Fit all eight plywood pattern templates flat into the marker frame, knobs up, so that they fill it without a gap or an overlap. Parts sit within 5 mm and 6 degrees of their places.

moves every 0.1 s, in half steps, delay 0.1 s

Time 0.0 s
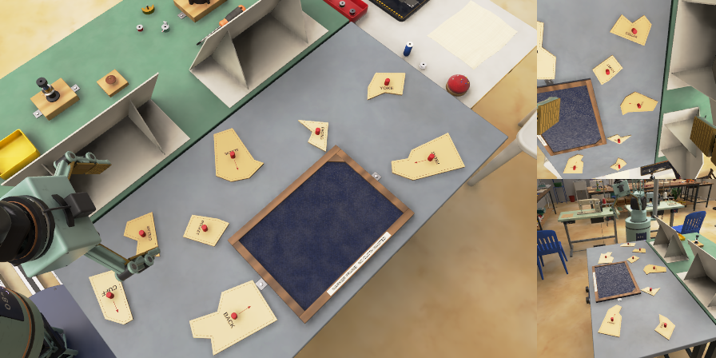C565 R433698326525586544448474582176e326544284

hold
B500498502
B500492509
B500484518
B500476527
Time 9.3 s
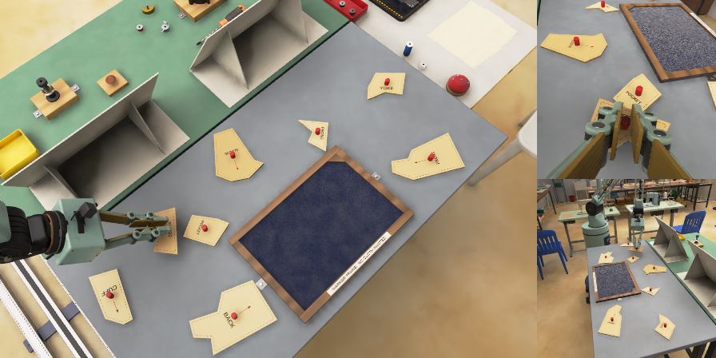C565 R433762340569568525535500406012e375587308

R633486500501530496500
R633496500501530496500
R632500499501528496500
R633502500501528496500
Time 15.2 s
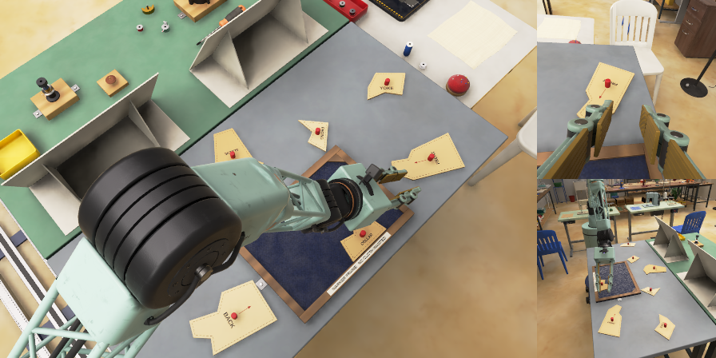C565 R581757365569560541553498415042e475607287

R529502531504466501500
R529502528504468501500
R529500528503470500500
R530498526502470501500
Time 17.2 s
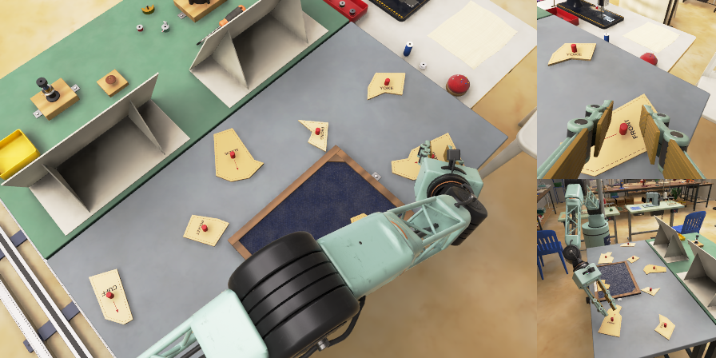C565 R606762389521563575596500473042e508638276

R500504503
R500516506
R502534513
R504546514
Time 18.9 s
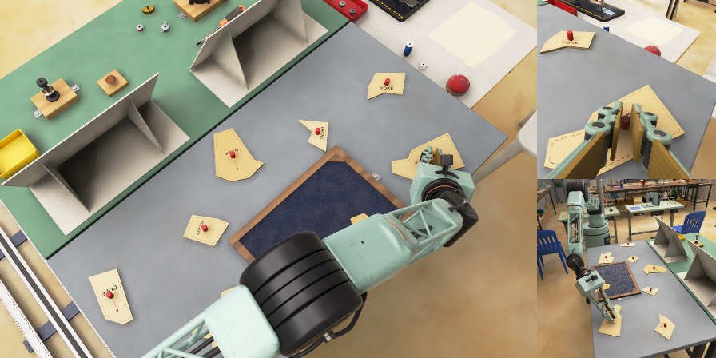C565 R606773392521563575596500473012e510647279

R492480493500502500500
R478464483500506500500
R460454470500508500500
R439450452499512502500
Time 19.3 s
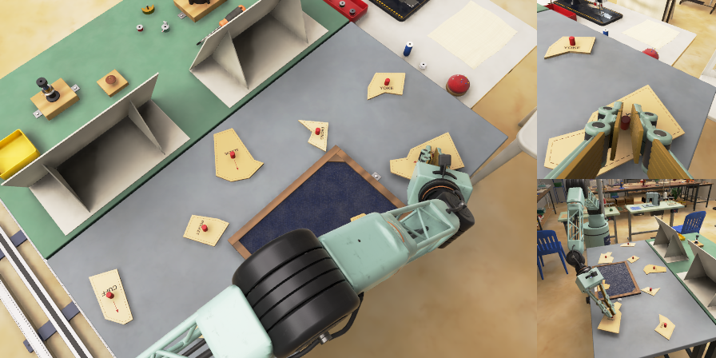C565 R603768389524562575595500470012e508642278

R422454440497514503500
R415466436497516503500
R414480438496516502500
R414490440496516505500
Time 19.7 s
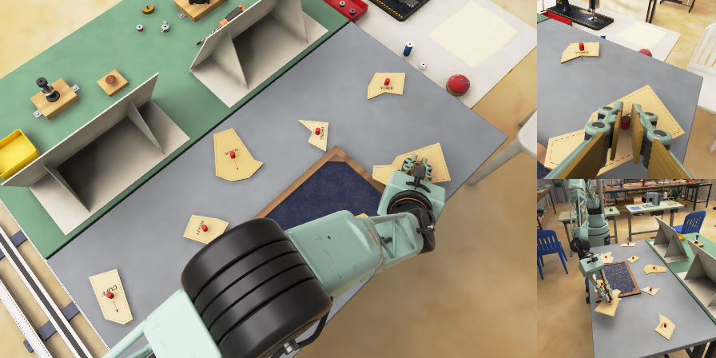C565 R588759377533561572591499458012e498620274

R418496441496518505500
R423500443497518503500
R423504443497520503500
R420502440497522503500
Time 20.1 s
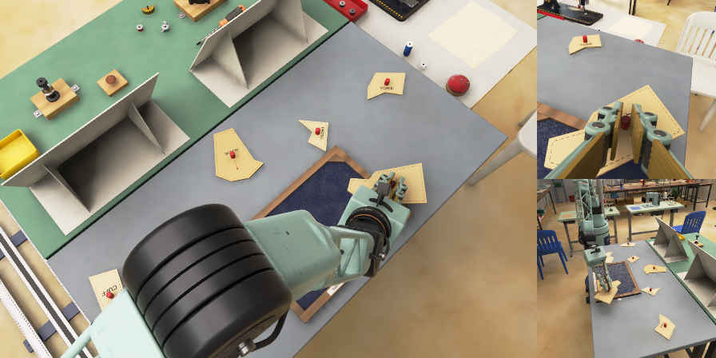C565 R572758364543561567584500446012e488607272

R417502437497524503500
R412502433496528502500
R405502430496532502500
R402502424496536502500
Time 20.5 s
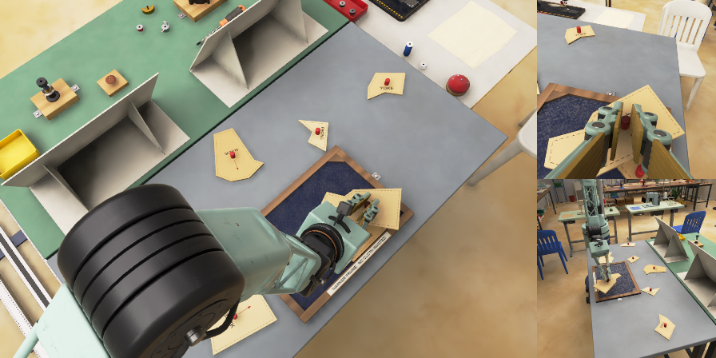C565 R554758350553562558573501432012e477597273

R398504419497540500500
R397508417497544500500
R396514419497546500500
R403522423494546500500
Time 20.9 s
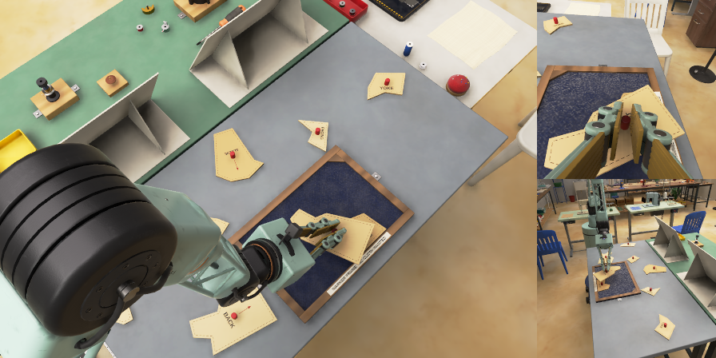C565 R532759333566562542553502415012e463591280

R410530429494544500500
R427534444496538499500
R445534460496530499500
R466530475497520500500
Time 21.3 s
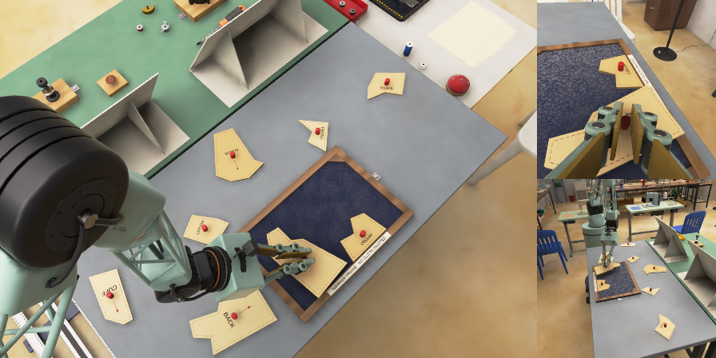C565 R515765319575563523528501404012e450593293

R484520488497512500500
R494512498
hold
hold
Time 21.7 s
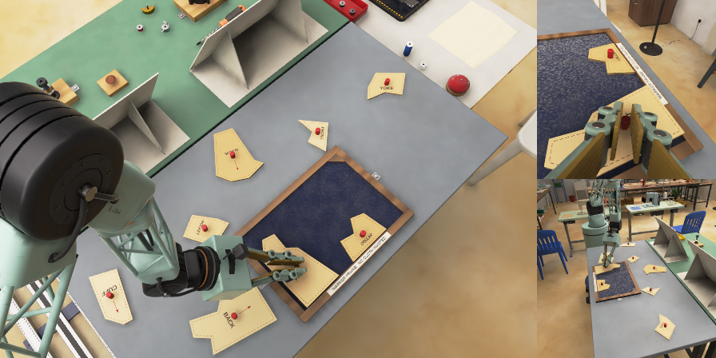C565 R512769316576563516521499402012e446597301

hold
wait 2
R500500503
hold
hold
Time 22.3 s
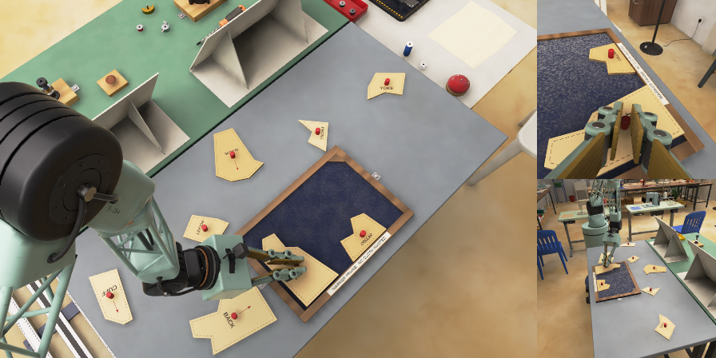C565 R512768317576563516521500402012e446597301

hold
R498508499
R497514497500502500500
R497514497
R497508495
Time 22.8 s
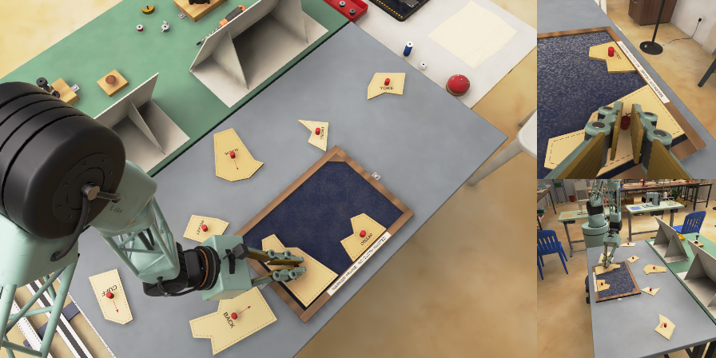C565 R512770316576563516521500402012e447599302

R497504492
R497502492
R498502493
hold
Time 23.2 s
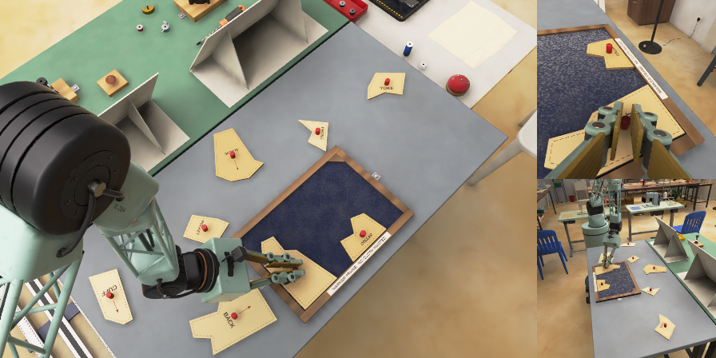C565 R511771315576563516521500402012e447600303

hold
hold
R500500500500500500516
hold
hold
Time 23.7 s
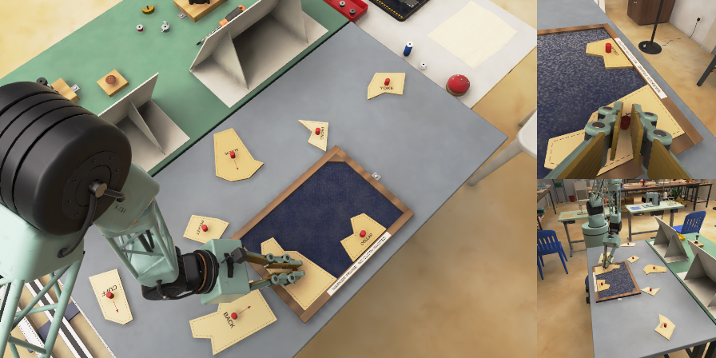C565 R511771315576563516521500402013e447600303

hold
hold
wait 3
R500492500
R499480502500500500503
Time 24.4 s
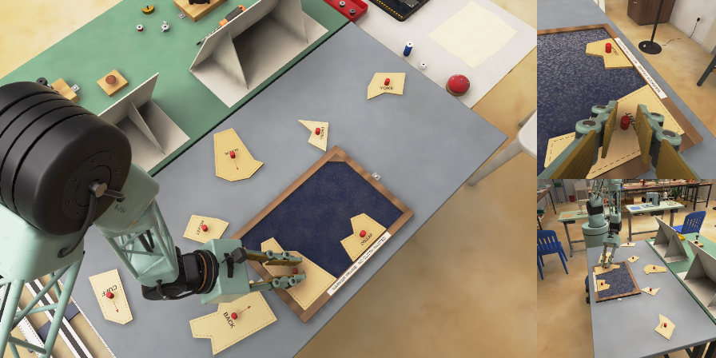C565 R511771315576563516521500402029e447600303

R501466511
R505456528500502500510
R510450562500504500500
R513450594500506500503
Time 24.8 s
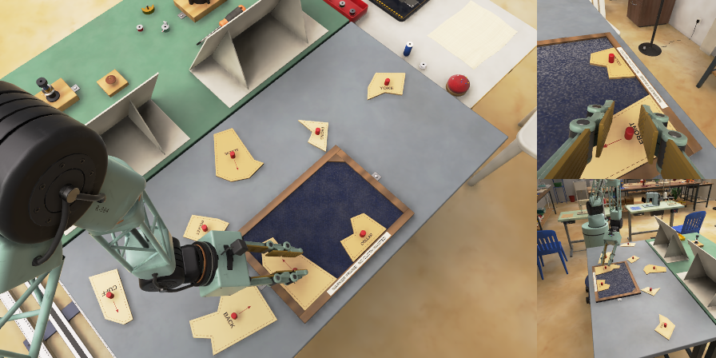C565 R512764319577562515520500402038e444594299

R517460617499508502500
R520472629499508502500
R520486632502508501500
R518494633503508500500
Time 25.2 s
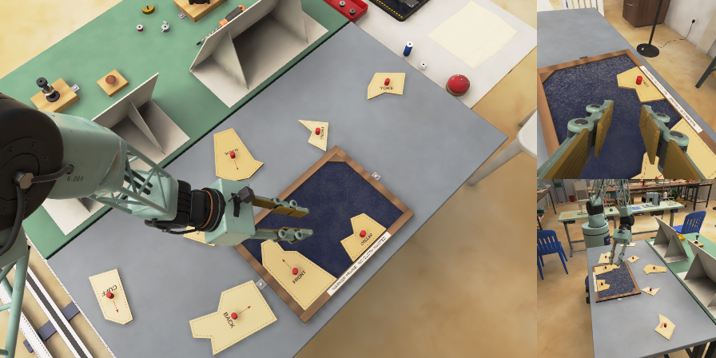C565 R515756343577564510514499401042e434590300

R520498632503506500500
R521500633501504498500
R523502632503504497500
R520504632504504498500
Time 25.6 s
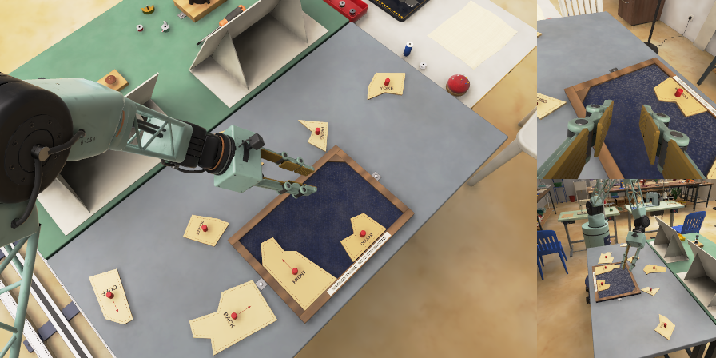C565 R519756371576564504507498400042e431599310

R521510630504504498500
R524516630504504498500
R524524627504504495500
R523524616504504495500
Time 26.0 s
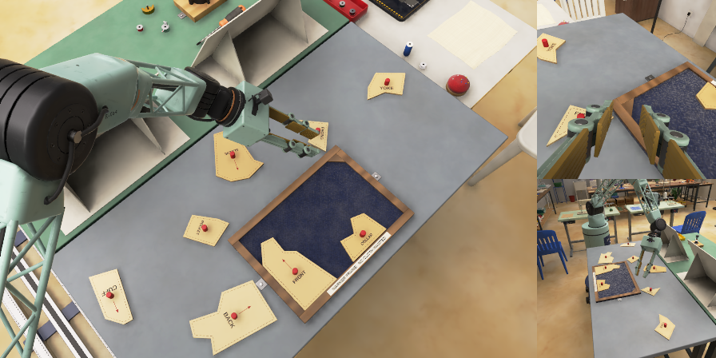C565 R523759398576565499500498400042e431614323

R516518588
R512512556504498495500
R507506525
hold
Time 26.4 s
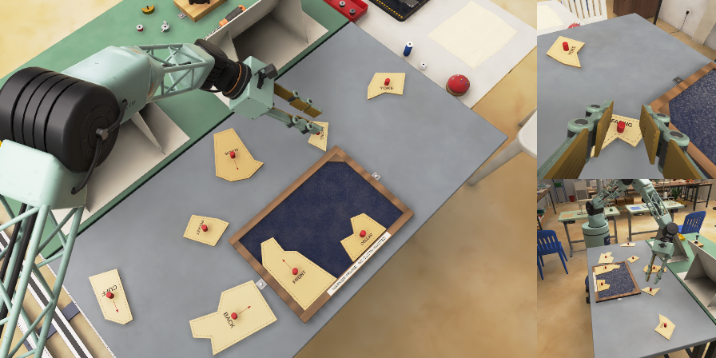C565 R526762415576565497497499400042e431630333

hold
R503498497
hold
hold
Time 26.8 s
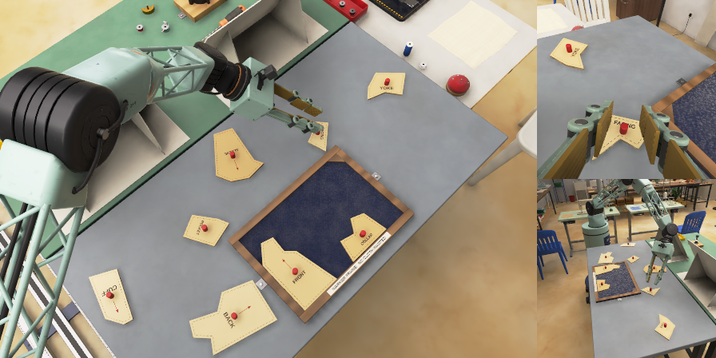C565 R526762415577564499499500400042e431630333

R501500498
hold
R503500500
hold
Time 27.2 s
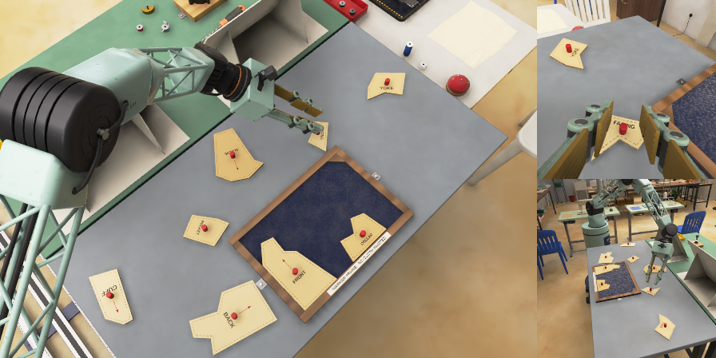C565 R526762415577564499499500400042e431630333

hold
hold
R506518500
R511536499
R514548499
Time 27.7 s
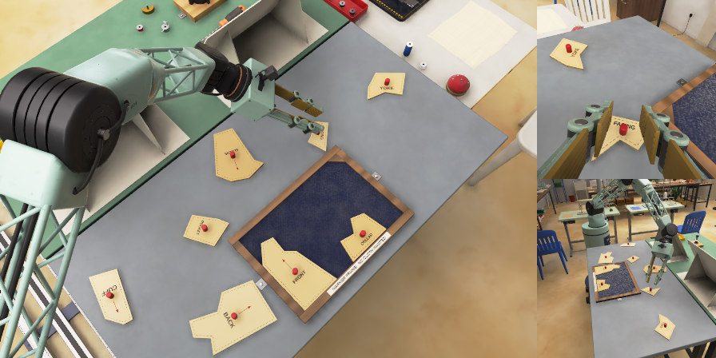C565 R527763415577564499499500400042e432631333

R510540501500500500490
R504532501
R502522501
R500508500501500498500
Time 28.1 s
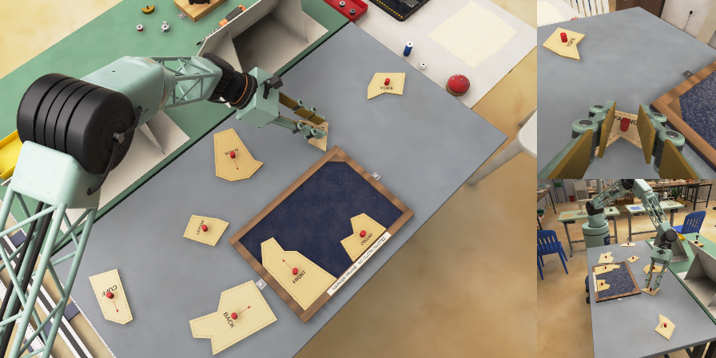C565 R529772415577564498498499400032e434637336

hold
hold
R500500500500500500468
hold
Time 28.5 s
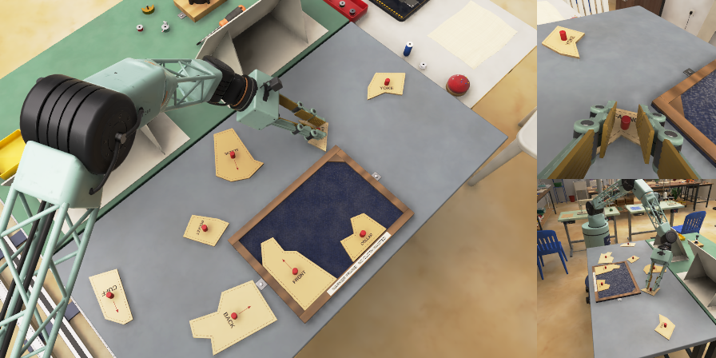C565 R529773415577564499498500400032e434638336

hold
hold
hold
hold
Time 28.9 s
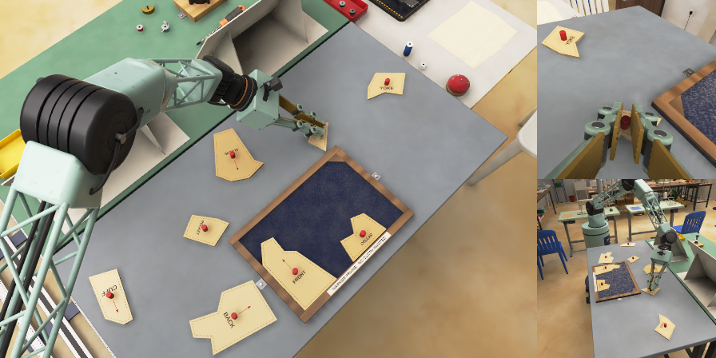C565 R529773415577564499498500400013e434638336

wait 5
R499498502
hold
hold
hold
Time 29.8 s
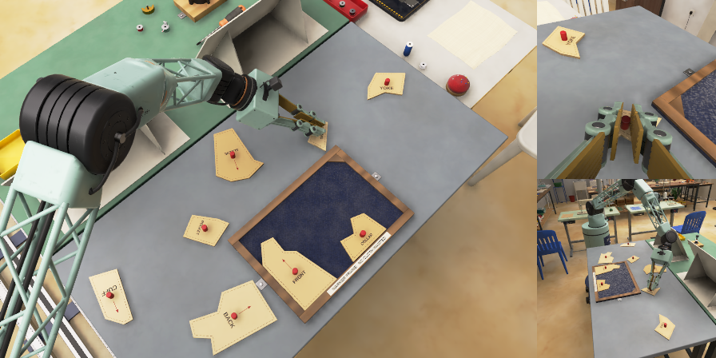C565 R529773415577564499498500400012e434638336

R500492497500498500500
R498480493500494500500
R493466483502486501500
R487456475502478501500
R482454463500468503500
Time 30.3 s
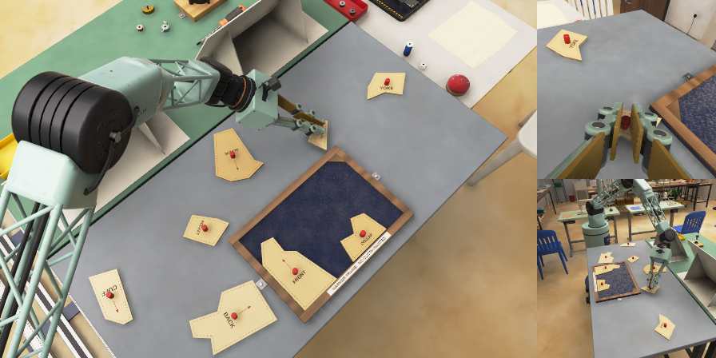C565 R528769414578563503503500400012e433633333

R479458455497460503500
R480472450497460503500
R481484454499464504500
R483492461499468504500
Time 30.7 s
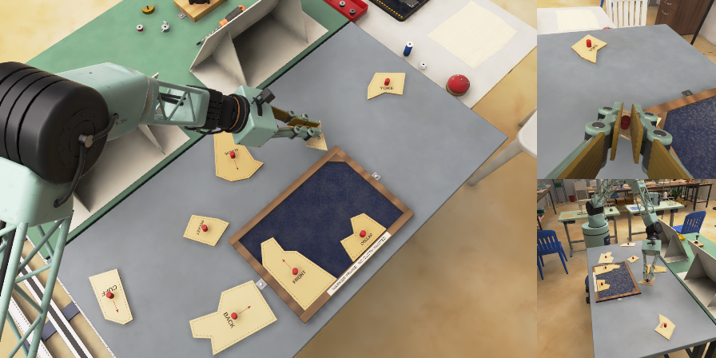C565 R524761406574563523530500405012e434613321

R485492463497470503500
R484496464499468502500
R485500463499468502500
R486502464500468503500
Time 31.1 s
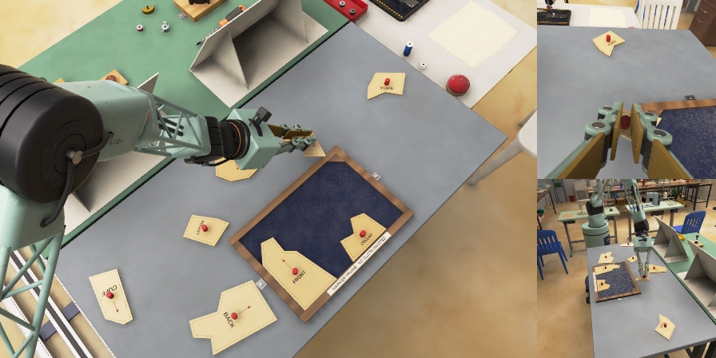C565 R520759398567563539551499414012e438604311

R486500464500468503500
R485500466500466503500
R484502464500464503500
R485502463500464503500
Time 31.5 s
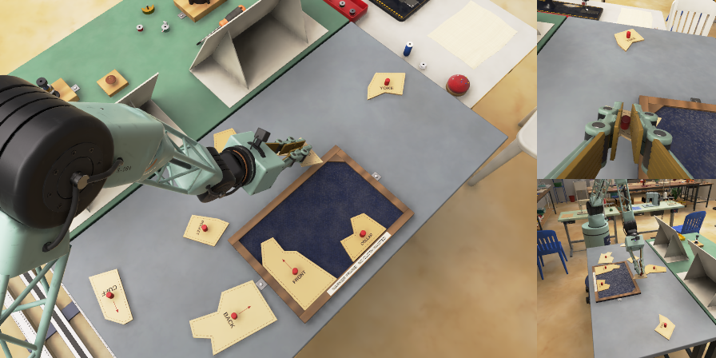C565 R516759390556563553569499428012e444598303

R483500461500464503500
R483500461500462503500
R482500460500460503500
R483500459503458503500
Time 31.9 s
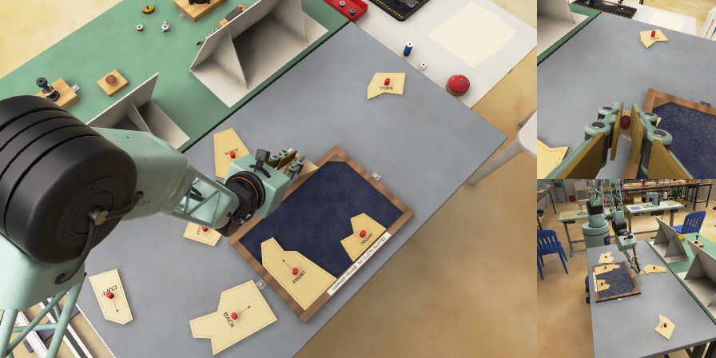C565 R512759382542564565585499447012e453595294

R482500457502456504500
R481500454502454504500
R480498453500454503500
R480500453500452503500
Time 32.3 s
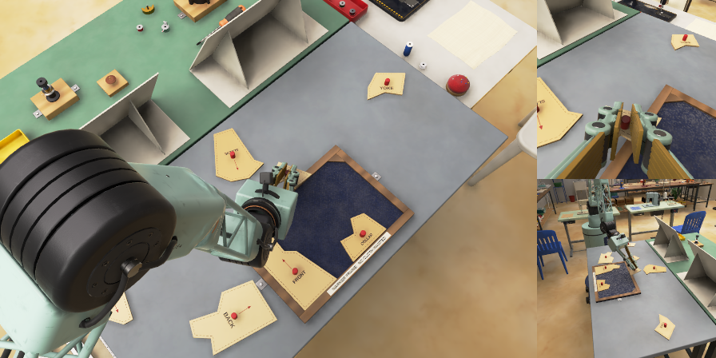C565 R507759373521564574596499473012e463593283

R478502452502452504500
R480500447502450504500
R480500447502450504500
R478500446500448503500
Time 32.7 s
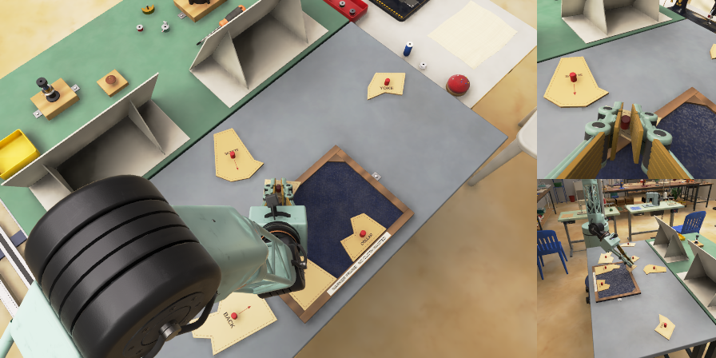C565 R502759362497564577600499505012e474594272

R475502443502446501500
R473508439500442503500
R473514437500442503500
R476524439500442503500
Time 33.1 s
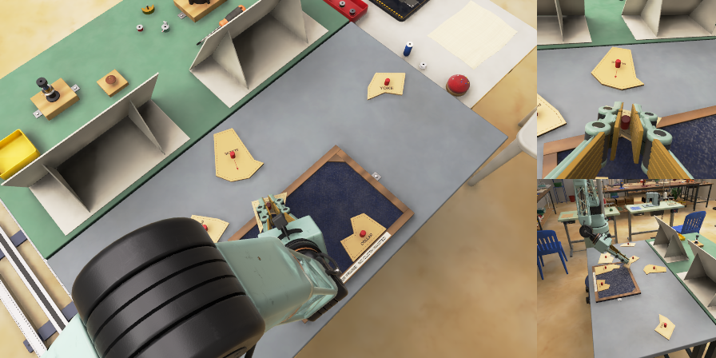C565 R496760350469564570591499541012e483597265

R478528446500448503500
R483534459499458502500
R488530471499472502500
R495522485500484500500
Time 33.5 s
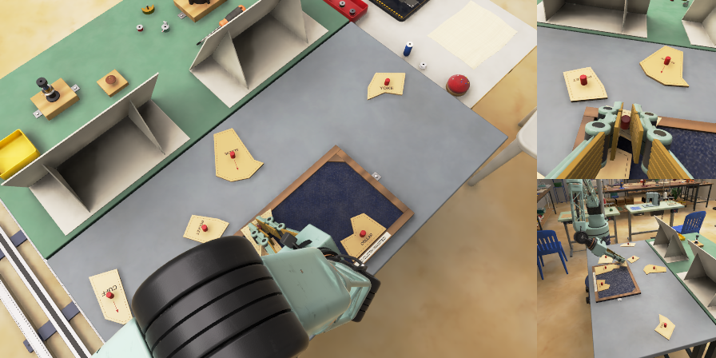C565 R491765338446564555571500570012e492605264

R497514495500492500500
hold
hold
hold
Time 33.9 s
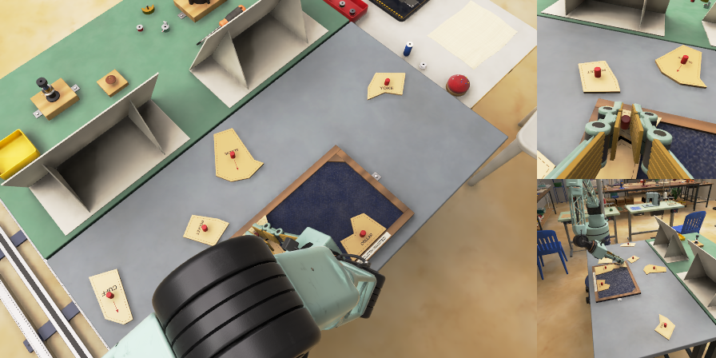C565 R490769336442564551566500575012e494609266

hold
R502504501
R500506500
R500508500
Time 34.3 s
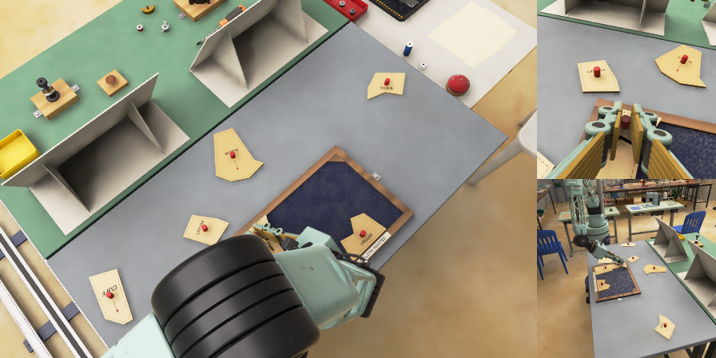C565 R490769336442564551566500575012e494609266

R500508500
R502510501
R500510500
R500506500
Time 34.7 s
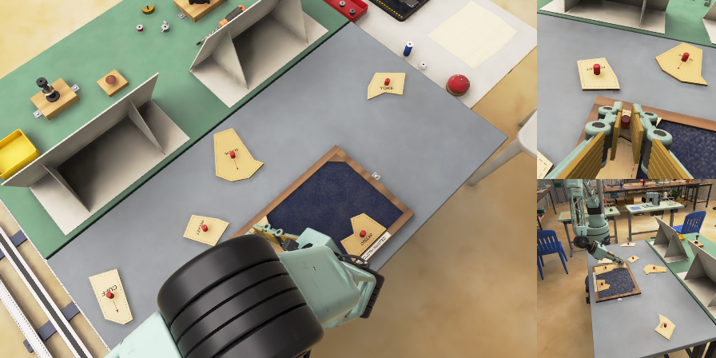C565 R490771336442564551566500575012e495611266

hold
hold
R500500500500500500517
hold
hold
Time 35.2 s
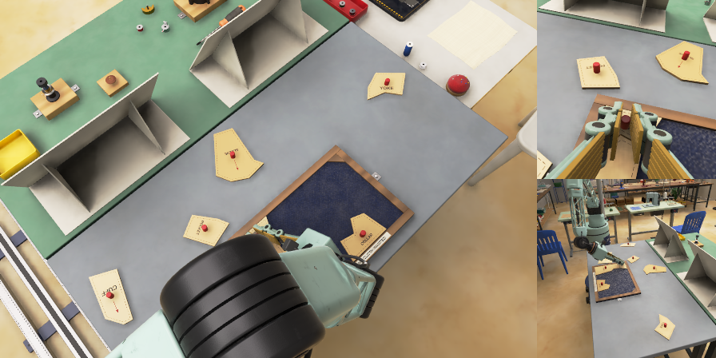C565 R490771336442564551566500575012e495611266

hold
hold
hold
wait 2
R500492500
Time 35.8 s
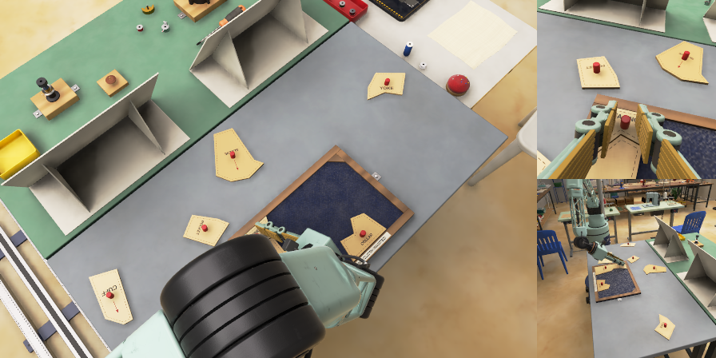C565 R490771336442564551566500575029e495611266

R498480499500500500503
R493464496498498499500
R481454491498496499509
R456450483500492500500
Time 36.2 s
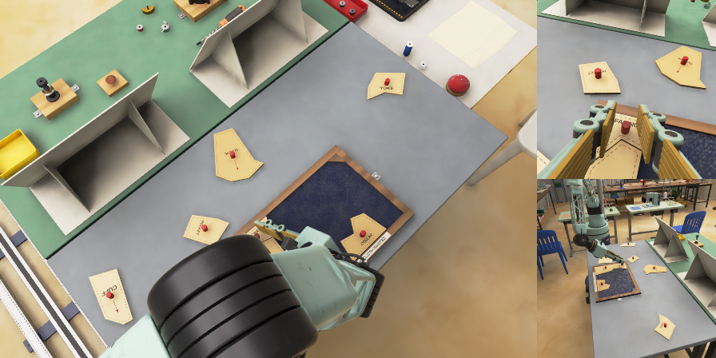C565 R489766336442564550565500576036e493608265

R432452472500488500503
R405462462498482499500
R388472455497478500500
R379486450497476500500
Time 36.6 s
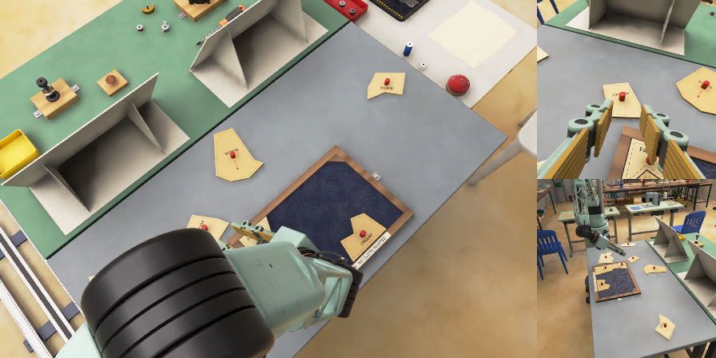C565 R473757329439565545559499581042e484597263

R378494448497476500500
R378500448497474500500
R379500450496474502500
R378502448496474502500
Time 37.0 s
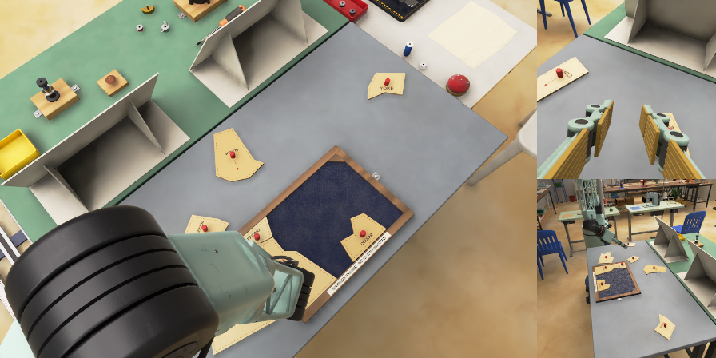C565 R448756319434567535546498589042e473589265

R378504448497476500500
R376512450497476500500
R379518450497476500500
R391522455497476500500
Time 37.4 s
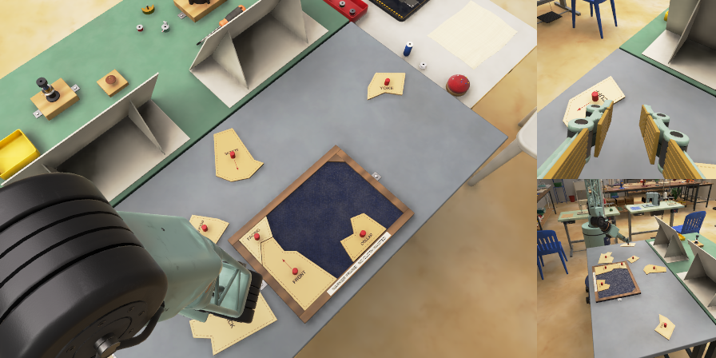C565 R422758308431568524532499595042e464585270

R407522461497480500500
R433520470497486500500
R458514481499490502500
R481508491499494502500
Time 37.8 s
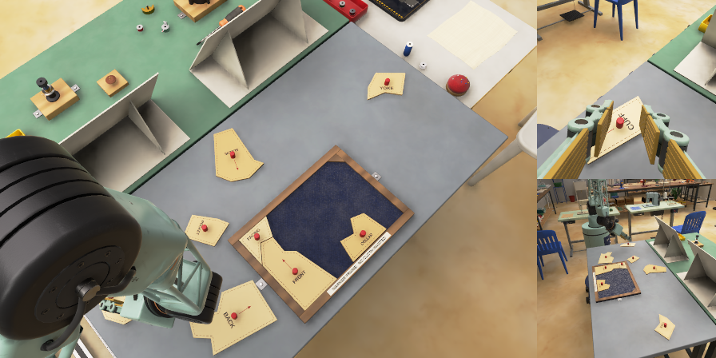C565 R405762301429569516520499598042e457586278

hold
hold
hold
R493518502
